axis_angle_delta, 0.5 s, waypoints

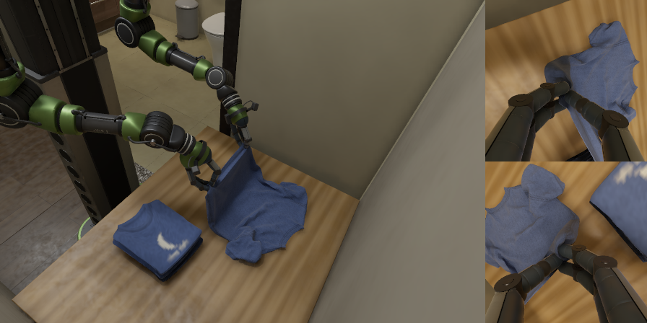R 459 -28 156, 34 -1 -94, -66 -71 -24, 0, tips 0 -13 143, 12 -2 146, -12 -4 143. L 460 198 156, 35 0 -94, 83 -47 31, 0, tips 0 7 145, 12 -5 147, -12 -3 146. Base. Camera 800 -507 903, -30 61 -73, 85 52 9

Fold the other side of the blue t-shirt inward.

right position: -5.1 0.0 -5.0; rotation: -0.27 0.10 0.96 4.0; gripper: 0.0; thumb: 0.0 1.4 -0.6; index: 0.0 -1.3 -0.7; middle: 0.0 -0.6 -0.4
left position: -5.1 0.0 -5.1; rotation: 0.38 0.35 -0.85 2.1; thumb: 0.0 -2.0 -1.1; index: 0.0 1.6 -0.8; middle: 0.0 1.4 -0.7
base: 0.0 0.0 0.0
